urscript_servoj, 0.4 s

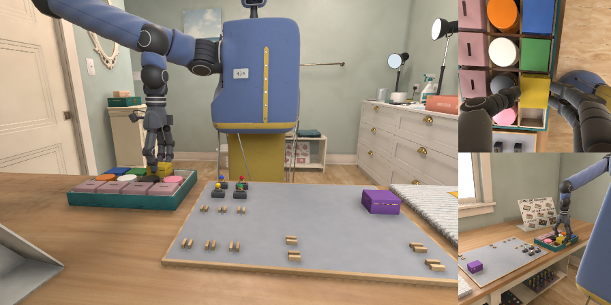R joints 119 49 -128 136 -69 0 -9, 537 -278 832, 3 -4 -100, -100 -1 -3, 49, tips 0 -36 176, 15 35 178, -15 35 178. Torso joints 587. Base. Camera 1246 63 1059, -95 -15 -26, -15 99 -2
servoj([2.0723, 0.8544, -2.2255, 2.3814, -1.1990, 0.0024, -0.1522])
rq_move(173)
set_thumb([0.000, -0.036, 0.176])
set_index([0.015, 0.035, 0.178])
set_middle([-0.015, 0.035, 0.178])
set_torso([0.587])
set_base([0.000, 0.000, 0.0000])

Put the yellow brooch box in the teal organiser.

servoj([2.0630, 0.8847, -2.2230, 2.3489, -1.1798, 0.0486, -0.2089])
rq_move(167)
set_thumb([0.000, -0.039, 0.176])
set_index([0.015, 0.038, 0.178])
set_middle([-0.015, 0.038, 0.178])
